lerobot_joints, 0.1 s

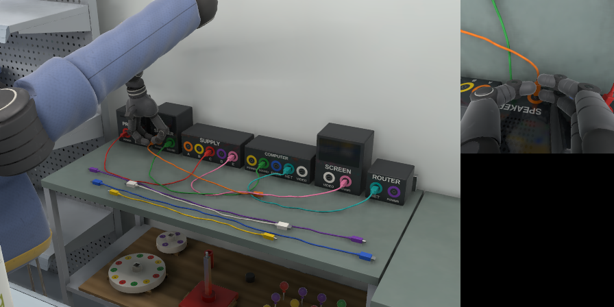R joints 107 -1 -116 91 -68 6 79, 764 176 44, 18 -6 -98, -22 97 -10, 2, tips 0 -13 159, 15 10 162, -15 13 161. Torso joints 675. Base. Camera -396 -1181 824, 68 60 -42, 65 -76 -2
{"j1.pos": 106.7, "j2.pos": -1.5, "j3.pos": -115.5, "j4.pos": 91.0, "j5.pos": -67.8, "j6.pos": 5.5, "j7.pos": 78.7, "grip.pos": 2, "thumb_x.pos": 0.0, "thumb_y.pos": -13.4, "thumb_z.pos": 158.8, "index_x.pos": 15.2, "index_y.pos": 9.9, "index_z.pos": 161.7, "middle_x.pos": -15.2, "middle_y.pos": 13.3, "middle_z.pos": 161.4, "t1.pos": 675.1, "forward.pos": 0.0, "left.pos": 0.0, "turn_left.pos": 0.0}

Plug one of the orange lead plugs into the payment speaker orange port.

{"j1.pos": 106.5, "j2.pos": -1.6, "j3.pos": -115.7, "j4.pos": 90.6, "j5.pos": -67.7, "j6.pos": 5.4, "j7.pos": 78.4, "grip.pos": 0, "thumb_x.pos": 0.0, "thumb_y.pos": 9.8, "thumb_z.pos": 141.7, "index_x.pos": 15.2, "index_y.pos": -8.9, "index_z.pos": 148.2, "middle_x.pos": -15.2, "middle_y.pos": -8.4, "middle_z.pos": 147.9, "t1.pos": 675.0, "forward.pos": 0.1, "left.pos": 0.0, "turn_left.pos": 0.0}
